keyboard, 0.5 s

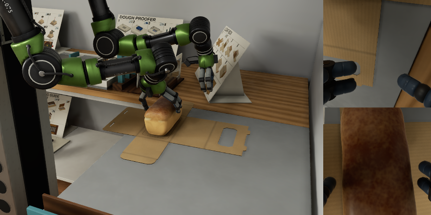R 12 466 1082, 30 87 39, 93 -17 -34, 108, tips 0 -63 146, 12 61 147, -12 61 147. L 190 435 1177, 14 96 -23, 32 18 93, 46, tips 0 32 129, 12 -31 130, -12 -31 130. Base. Camera 548, 1 40 92, 100 -2 0

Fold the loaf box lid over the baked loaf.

R> d22 r47 s56 i2 e22 j2 x27 thumb 0 10 1 index 0 -7 1 middle 0 -8 0 L> d11 f8 s10 i2 j1
